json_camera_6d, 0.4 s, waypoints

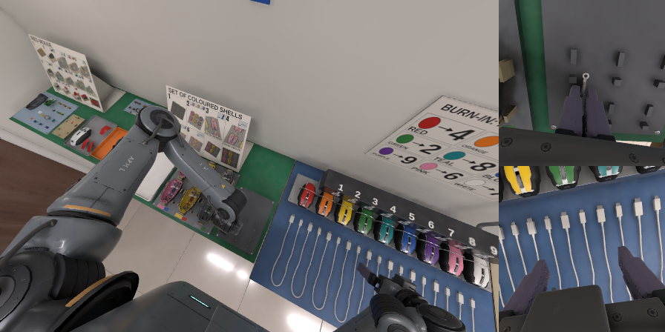R 423 361 547, 14 10 99, 91 38 -17, 94. L -75 257 726, 0 41 91, 84 49 -22, 8. Base. Head 25 66. Camera 794, 0 -41 -91
{"right": {"position": [0.423, 0.361, 0.547], "rotation": [0.394, -0.918, 0.036, 0.908, 0.383, -0.168], "gripper": 0.094}, "left": {"position": [-0.075, 0.257, 0.726], "rotation": [0.535, -0.769, 0.348, 0.845, 0.490, -0.216], "gripper": 0.008}, "base": [0.000, 0.000, 0.000], "head": [0.436, 1.150]}

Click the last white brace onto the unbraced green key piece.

{"right": {"position": [0.423, 0.361, 0.548], "rotation": [0.394, -0.918, 0.036, 0.908, 0.383, -0.168], "gripper": 0.094}, "left": {"position": [-0.075, 0.257, 0.727], "rotation": [0.535, -0.770, 0.347, 0.845, 0.489, -0.217], "gripper": 0.009}, "base": [0.000, 0.000, 0.000], "head": [0.434, 1.151]}
